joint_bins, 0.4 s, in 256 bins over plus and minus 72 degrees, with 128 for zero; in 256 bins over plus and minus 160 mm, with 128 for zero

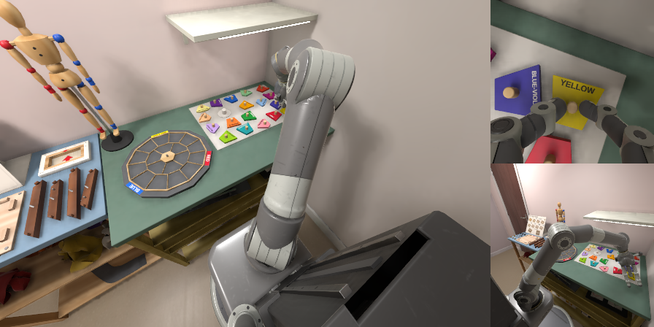R joints 53 29 20 84 -47 59 124, 560 -490 42, 13 -40 -91, -95 -31 0, 14, tips 0 -19 176, 30 121 160, 0 19 178, -30 124 157. Torso joints 515. Base. Camera 4 117 557, 52 -32 -79, -52 -85 0

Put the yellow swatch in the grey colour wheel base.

128 129 128 128 128 127 129 0 128 130 127 128 126 130 128 125 127 128 126 129 128 128 128 128
